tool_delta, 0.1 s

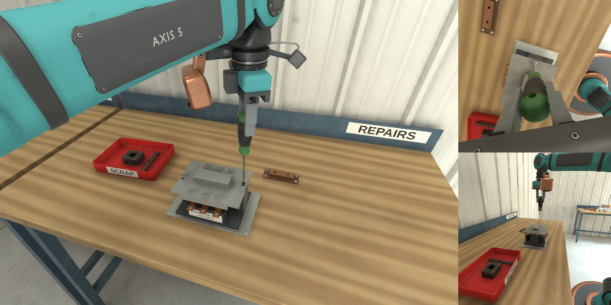R 33 248 435, 0 100 0, 21 0 -98, 31. Base. Camera 515, -1 59 81, 100 2 0

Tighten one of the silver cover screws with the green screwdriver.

R499500504500500500469 B500500500
